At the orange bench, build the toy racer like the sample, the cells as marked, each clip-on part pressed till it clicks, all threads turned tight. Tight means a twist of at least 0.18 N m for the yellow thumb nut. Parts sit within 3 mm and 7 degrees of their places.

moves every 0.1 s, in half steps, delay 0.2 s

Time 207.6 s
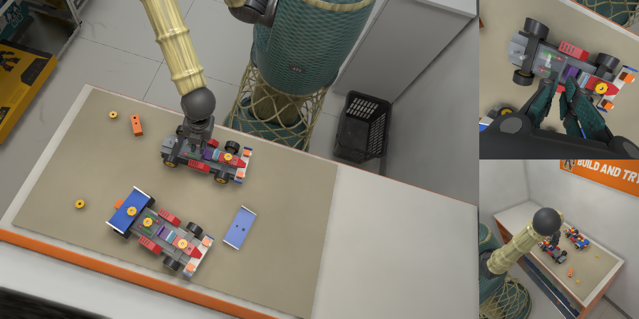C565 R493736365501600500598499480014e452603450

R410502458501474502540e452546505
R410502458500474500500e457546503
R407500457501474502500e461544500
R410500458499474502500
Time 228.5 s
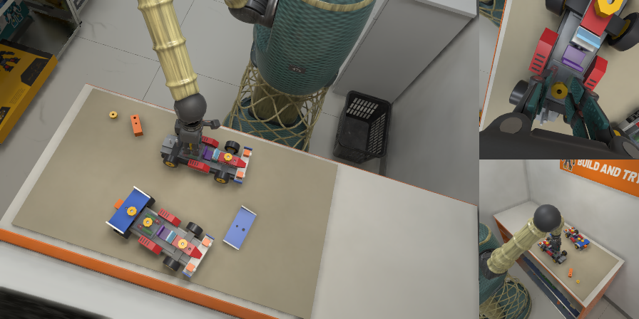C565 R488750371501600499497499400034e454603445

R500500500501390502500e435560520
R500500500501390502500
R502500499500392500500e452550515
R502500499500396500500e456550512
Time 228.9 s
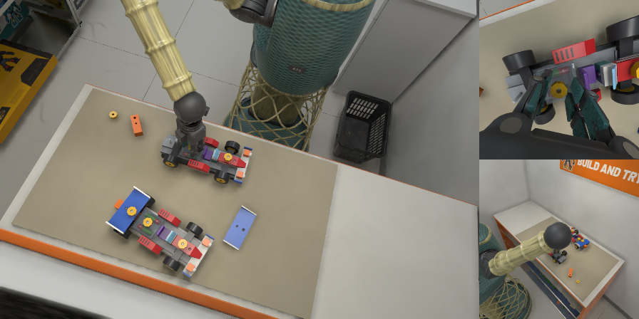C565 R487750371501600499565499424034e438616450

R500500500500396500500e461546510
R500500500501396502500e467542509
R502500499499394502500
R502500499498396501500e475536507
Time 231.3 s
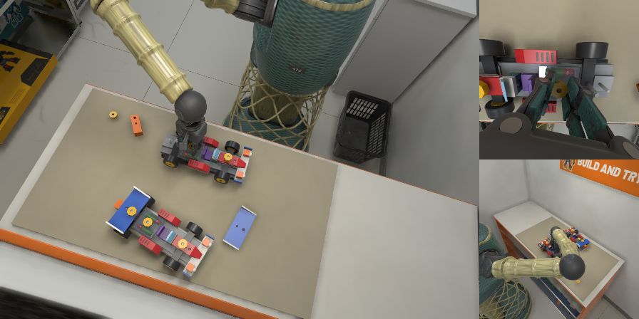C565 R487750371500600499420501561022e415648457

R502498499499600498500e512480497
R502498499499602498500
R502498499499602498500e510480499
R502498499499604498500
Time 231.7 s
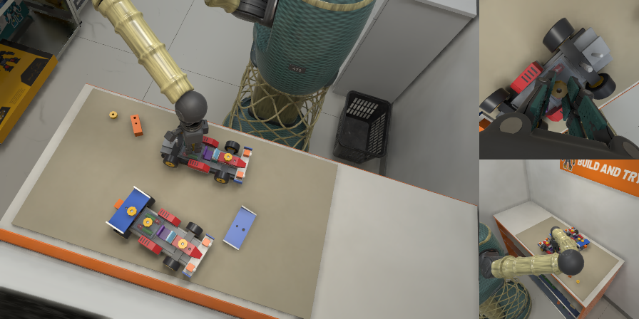C565 R487750371499600500485500599022e418642455

R502498499499606498500e514476498
R502498499499604498500
R502498499499606498500e516472500
R502498499499604498500
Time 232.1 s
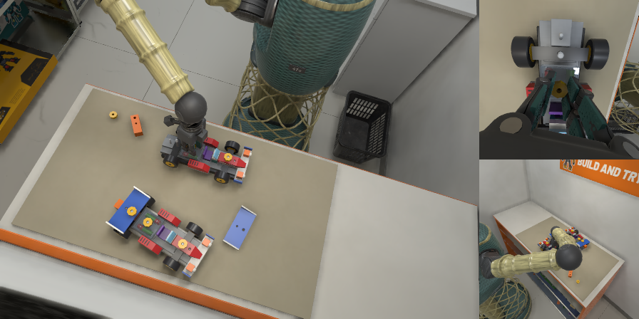C565 R487750371500600500561500579022e422637454

R502498501498604499500e522466498
R502498501498604499500
R502498501499606498500e528464495
R502498501499606498500
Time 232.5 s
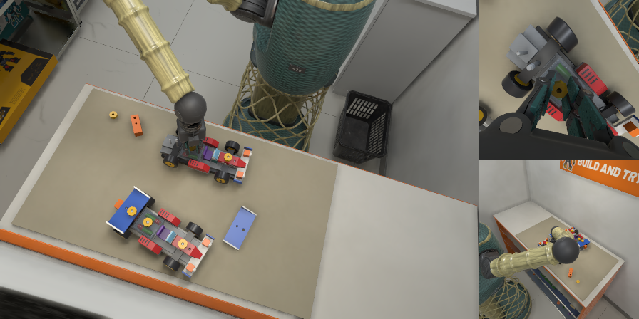C565 R487750371500600500599500512022e427629453

R502498501499606498500e535458493
R502498501499608498500
R502498501499610496500e549450489
R502498501499610498500e553450488
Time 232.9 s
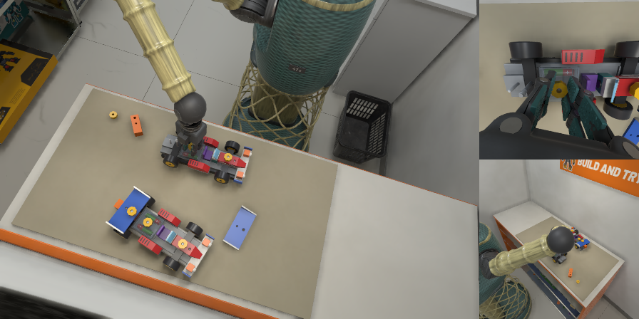C565 R487750371500600500583500444022e435620450

R504498501499608498500
R504498501499610498500e569446481
R504498501499610498500
R504498501499610498500e582448474
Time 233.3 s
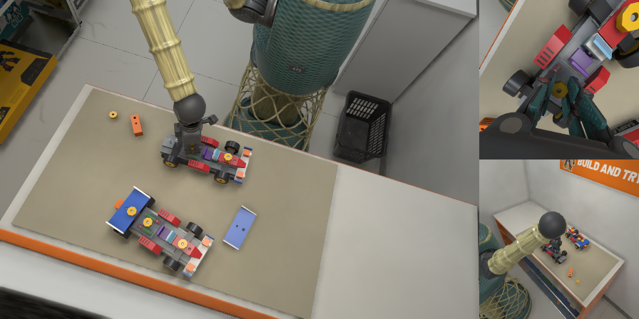C565 R487751370501600499503499400022e448608446

R504498501500610500500e585452471
R504498501500610500500
R504498501500580500500e567470478
R504498501500536500500
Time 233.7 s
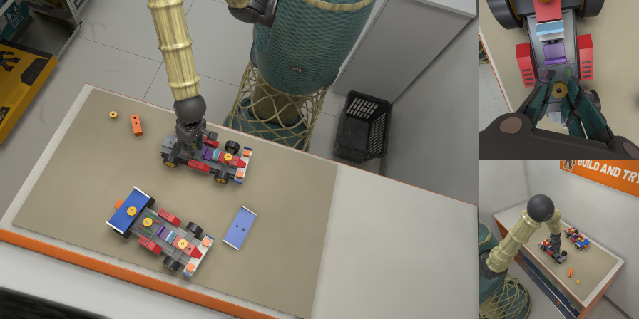C565 R487751370501600499427499432022e466597440

hold
hold
R504498501500500500512
hold
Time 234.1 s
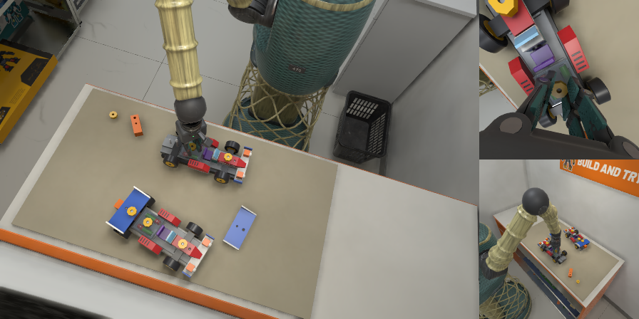C565 R487751370500600499412499453022e474593437

hold
hold
R500500500500488500500
R500500500500448500500
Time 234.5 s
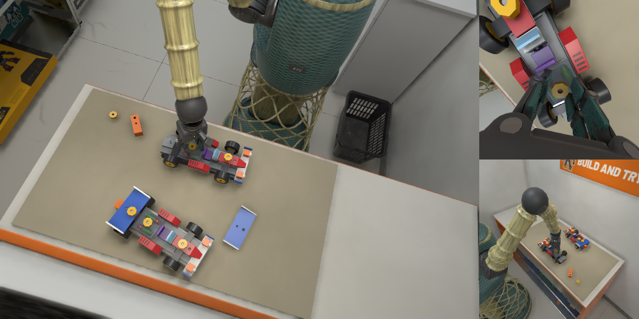C565 R488750370500600498411499454035e475593437

R501500502500408500500e421536530
R498500501500392500500e404548536
R498500501500390500500e407552533
R502500499500390500500e413556530
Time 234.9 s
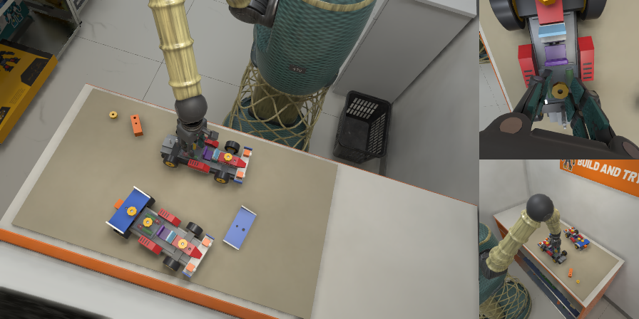C565 R488750371501600499443499418035e466597441

R502500499499392502500e420556526
R499500498499392502500
R500500500500390500500e435556520
R502500499500390500500e439560519
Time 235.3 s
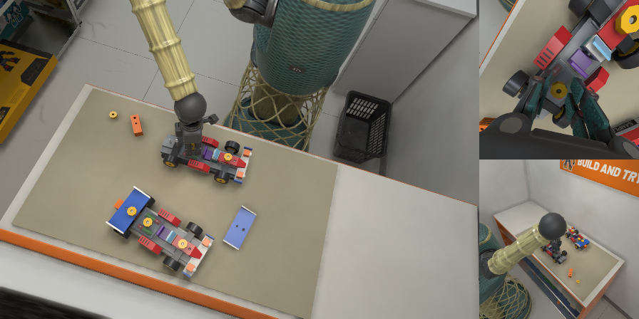C565 R487750371501600499524498403035e446609447

R500500500501392502500e448554516
R500500500501392502500
R502500499500394500500e461546510
R502500499500396500500e463546510
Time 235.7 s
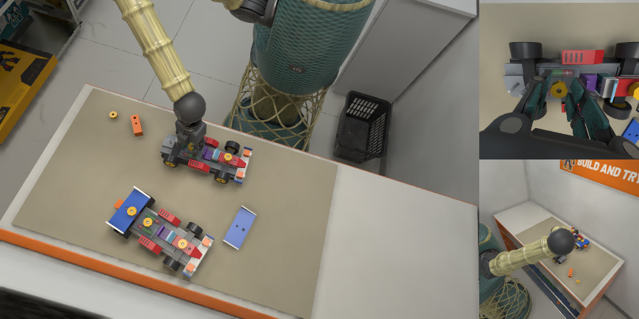C565 R487750371501600499588499453035e433621451

R500500500499394502500
R500500500501394502500e475536507
R504498499500396500500
R502500499500396500500e475536507
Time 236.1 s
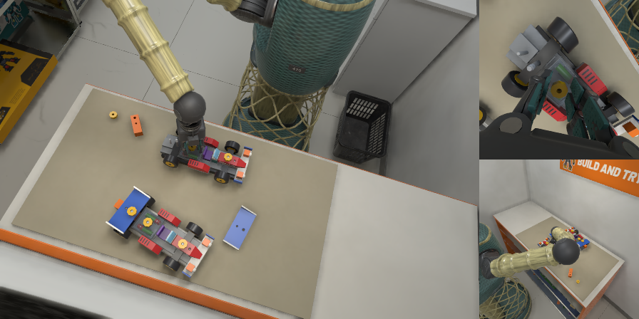C565 R487750371500600500595500532035e426630453

R500500500501396502500
R500500500501396502500e482530503
R502500499498394501500
R501500502500398500500e483528507
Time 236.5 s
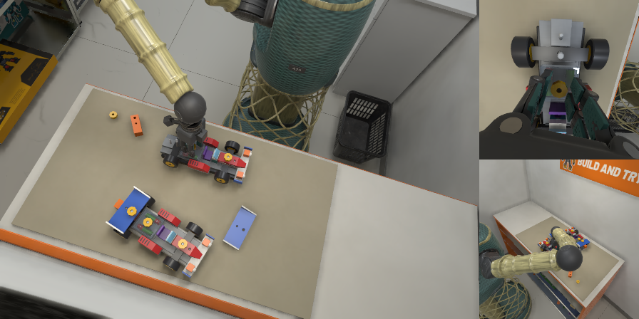C565 R487750371500600500552500585035e421637454

R501500502501398502500
R502500499501400502500e486524504
R502500499500400500500
R500500500500400500500
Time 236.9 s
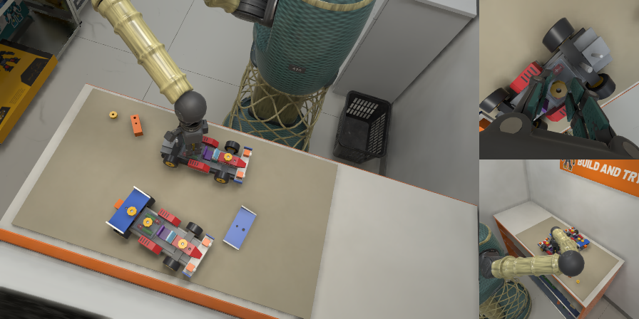C565 R487750371500600500466500594035e418643456

R500498500498400501500e489520507
R502500499501408502466
R502500499501442502500
R502500499500480500500
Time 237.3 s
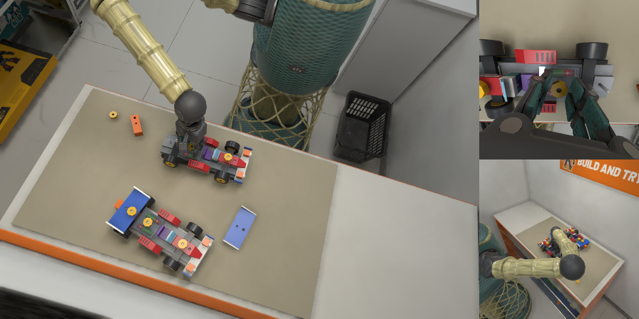C565 R487750371500600499415501553035e415648457

hold
R502500499500508500500e496506501
R502500499499544498500e501500502
R502500499499582498500
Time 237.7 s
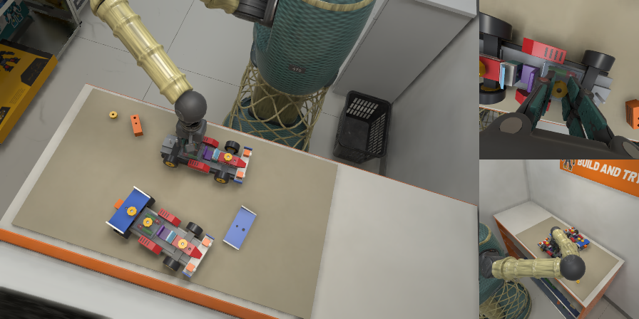C565 R487750371500600499404500529023e415649456

R502500499499598498500e508482498
R502500499499600498500
R502500499499600498500e508484498
R502500499499600498500
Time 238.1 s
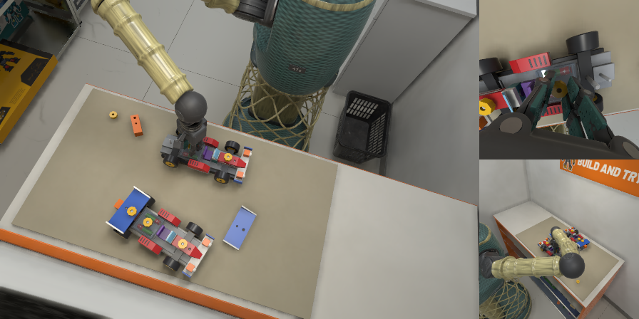C565 R487750371499600499438500579023e416646456

R502500499499600498500e508482500
R502500499499602498500
R502500499498604499500e513476501
R502500499498604499500
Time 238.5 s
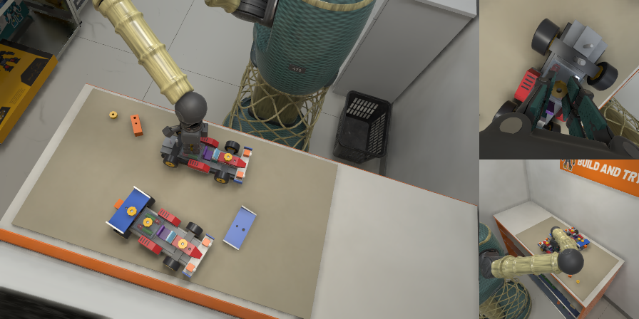C565 R487751371500600500511500599023e419642455

R502500499498604499500e515474500
R502500499498604499500
R502498499499606498500e518470499
R502498499499604498500
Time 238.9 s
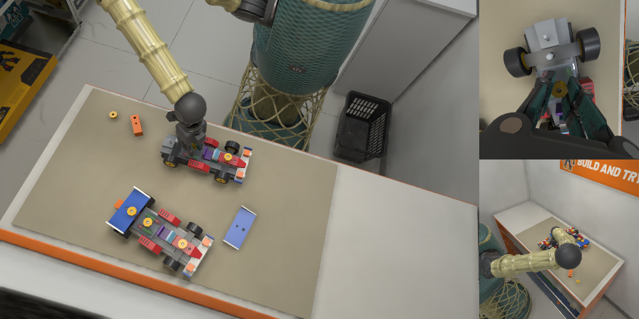C565 R487751371500600500579500561023e423636454

R502498499499604498500e524466496
R502498499499606498500
R502498499499606498500e529462494
R502498499499608498500
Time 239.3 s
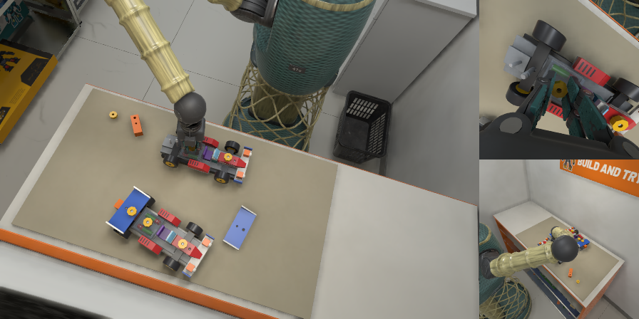C565 R487751371500600500600500496023e428628452

R502498499498608499500e541454491
R502498501498610499500
R502498501499612498500e555448487
R502498501499610498500e560450484
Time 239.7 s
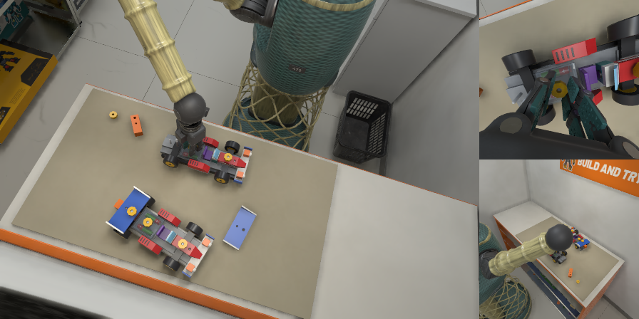C565 R487751371501600500556499417023e437618450

R502498501499610498500e567446480
R502498501499610498500e576446475
R504498501500608500500e582448474
R504498501500610500500
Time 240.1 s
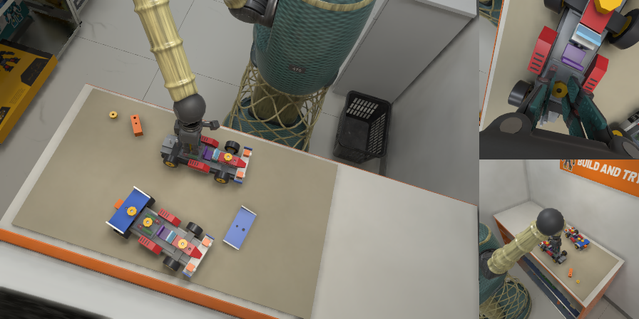C565 R487751370501600499475499403023e451606445

R504498501500606500500e587456470
R502498501500568500500
R502498501500524500500
hold
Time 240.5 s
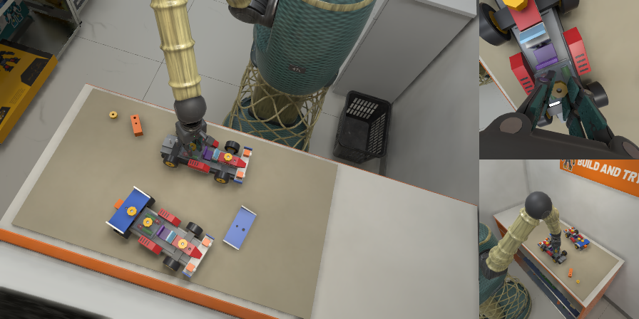C565 R487751370500600498414499449023e469596439

hold
R502498501500498500512
hold
hold
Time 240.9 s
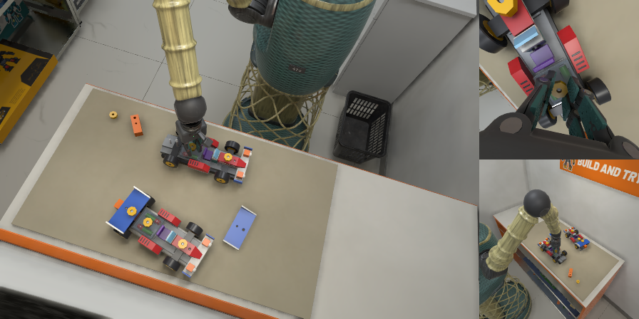C565 R487751370500600498412499453023e472594438

hold
R502500499500478500500
R502500499500432500500e445526519
R500500500500400500500e415542529
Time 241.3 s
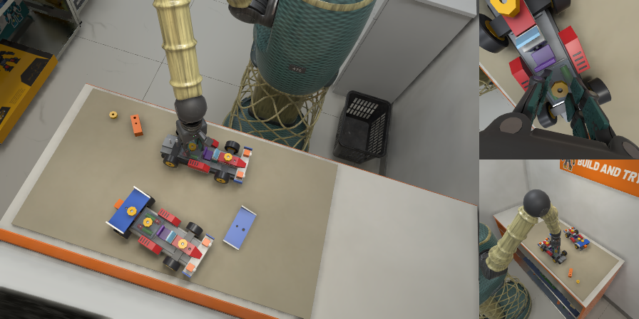C565 R487751371500600498412499453035e471594438

R498500501500390500500e407552531
R500500500501386502500e409558531
R502500499501386502500
R502500499500388500500e426560524
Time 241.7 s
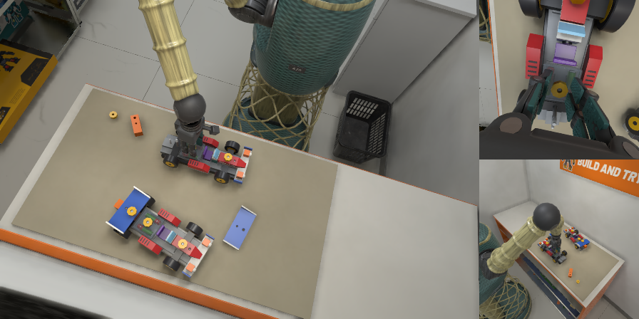C565 R487751371501600499470499405035e456602444

R500500500500390500500e430560523
R498502501498392501500e441556520
R502500499498392501500e450552516
R504500499501394502500e458548512
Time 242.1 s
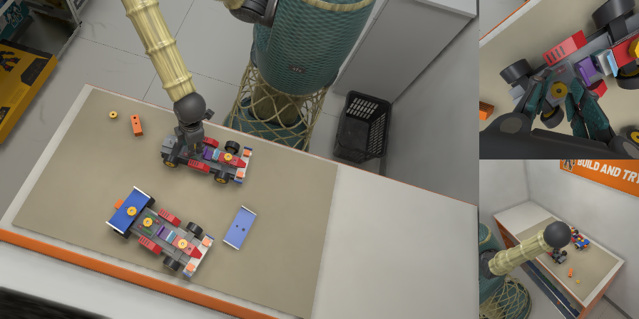C565 R487751371501600499543499410035e439615449

R502500499501394502500
R500500500501396502500e465542509
R500498500500396500500
R500500500500398500500e473538507
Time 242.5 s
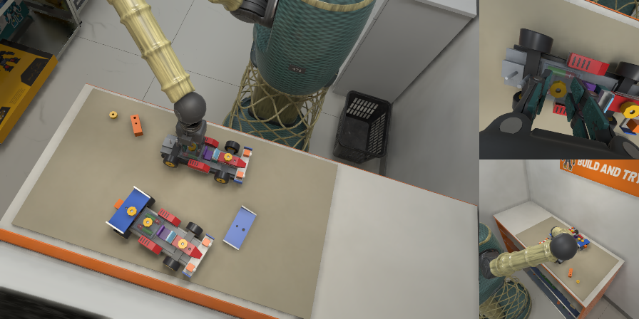C565 R487751371501600500598499480035e430626452

R502500499499398502500
R502500499501396502500e478534504
R500500500501396502500
R500500500500398500500e481530507
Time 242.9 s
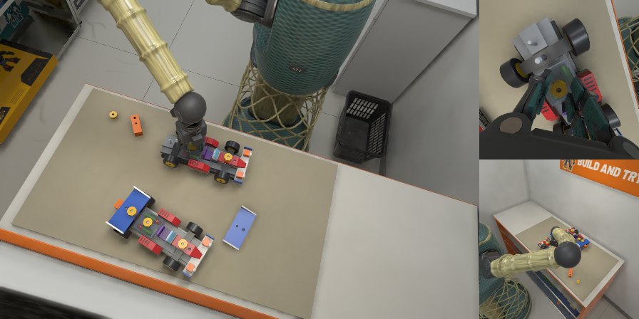C565 R487751371500600500583500556035e424634454

R502500499500418500465
R502500499500458500500
hold
hold
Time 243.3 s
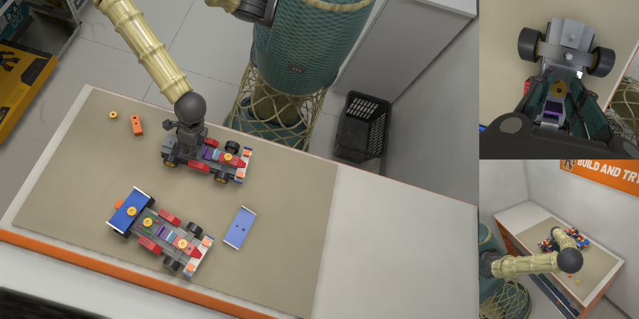C565 R487751371500600500531500595025e420640455

R502498499500520500500
R502498499500562500500e506488498
R502500499500594500500
R502500499499602498500e516472498
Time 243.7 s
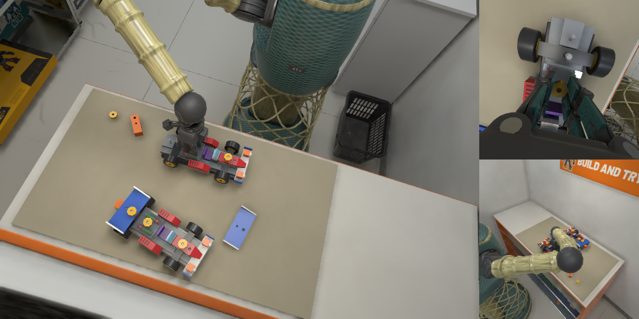C565 R487751371500600500541500591023e420640455

R502500499499604498500
R502500501499604498500e518470497
R502498501499606498500
R502498501499606498500e524468498
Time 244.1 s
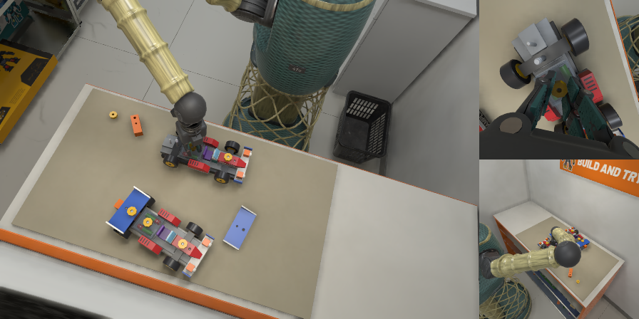C565 R487751371500600500593500536023e424633453

R502498501499604498500
R502498501499604496500e528464497
R502498501499604496500e531462494
R502498501499604498500e537458492
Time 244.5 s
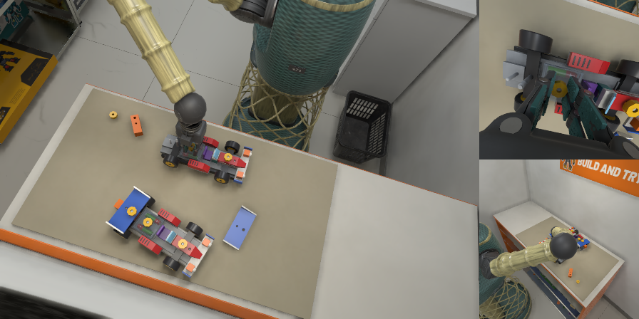C565 R487751370500600500591500458023e430625452

R502498501499604498500
R502498501498604499500e549452489
R502498501498590499500
R502498501498564499500
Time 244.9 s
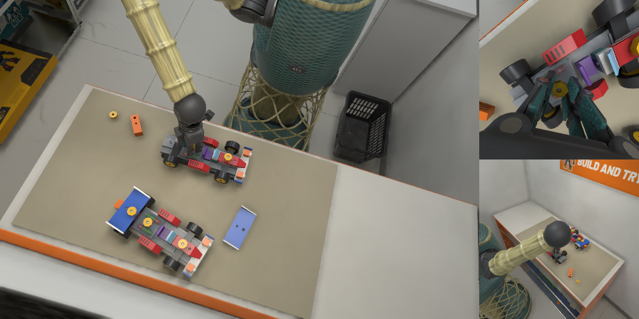C565 R487751370501600500533499406023e440615449

R502498501499544498500e526478495
R502498501499538498500e520484497
R502498501498536499500
R502498501499536498500e521484494
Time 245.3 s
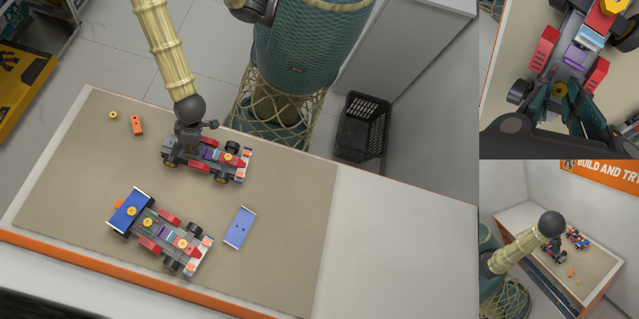C565 R487751370501600499487499401023e448608446

R504498501500536500500e521486494
R504498501500536500500
R504498501499536498500
R502498501499536498500
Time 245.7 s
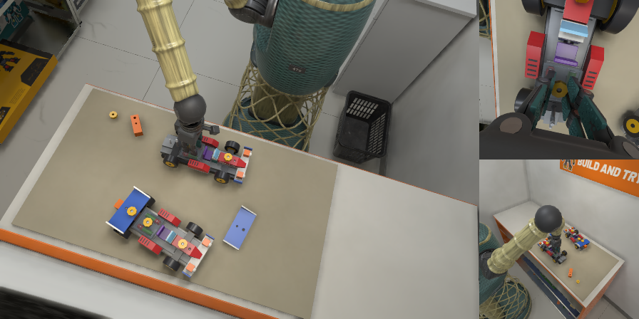C565 R487751370501600499460499409023e454604444

R502498501500530500500e519486495
hold
hold
hold
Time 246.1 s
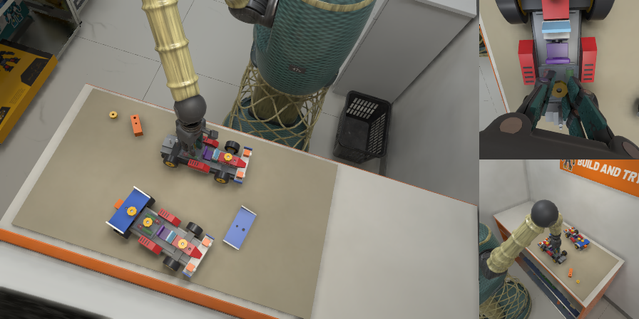C565 R487751370500600499441499419023e459601442

R502498499500500500500
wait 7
R502500499500500500510
hold
hold
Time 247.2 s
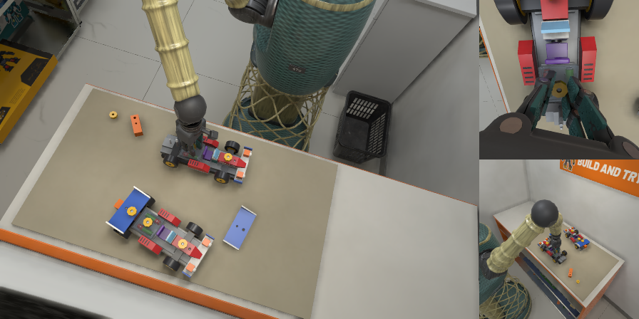C565 R487751370500600499440499420023e459601442

hold
hold
hold
hold
R501482502500502500500
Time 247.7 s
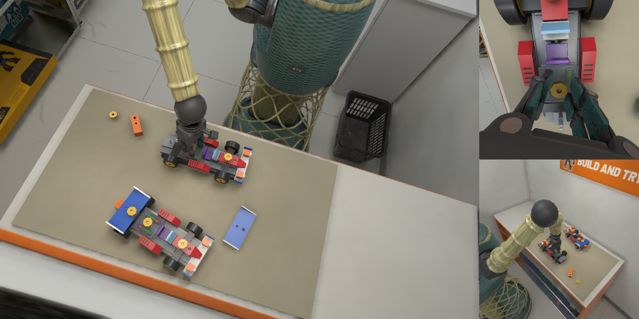C565 R487751370500600499440499420033e459601442

R502464501500498500500
R501454502500480500500e474500549
R495450503500462500500e454514558
R482458509500452500500e444522561
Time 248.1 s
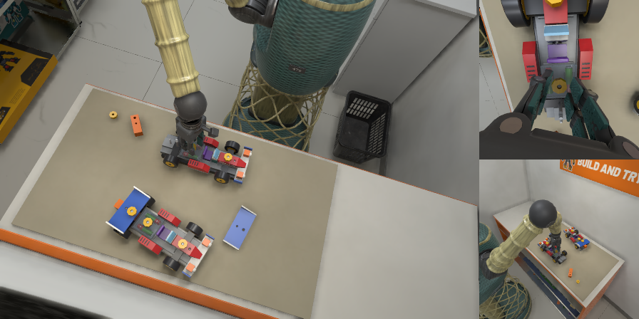C565 R487747370500600499441499420033e459599445

R473466514500446500500e442528561
R464480520500442500500e438538560
R454490523501438502522e432548562
R447498527501436502500e432554562
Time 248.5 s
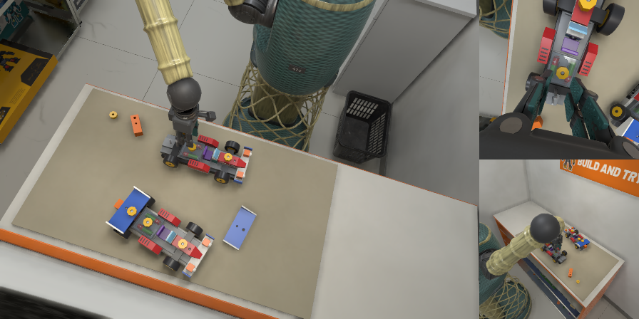C565 R483737373501600498477499403033e448604459

R446500529501432502500e436558563
R448500529502430501500e441560564
R448500529502430501500e446562562
R446500529501432502500e453562563
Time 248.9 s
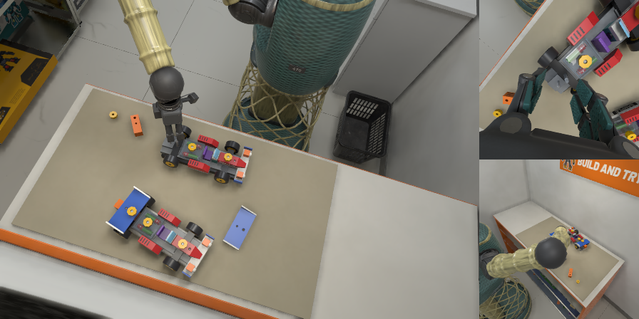C565 R473737378501600498521498402055e433616473

R446502529501432502500e457562561
R448506529501432502500e461564556
R449510526501434502500e465564553
R458510522502446501500e466568544
